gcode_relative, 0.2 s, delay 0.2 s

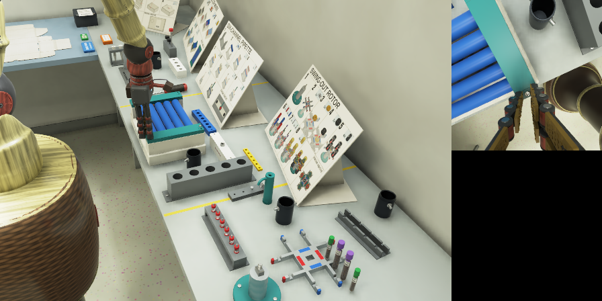R 402 302 124, 0 0 -100, -38 -92 0, 13. Base. Camera 205 -851 886, 31 75 -59, 93 -36 3

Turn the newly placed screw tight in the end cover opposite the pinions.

G91 G1 X0.1 Y-2.4 Z0.0 A-0.1 B0.1 C12.7 S6.9
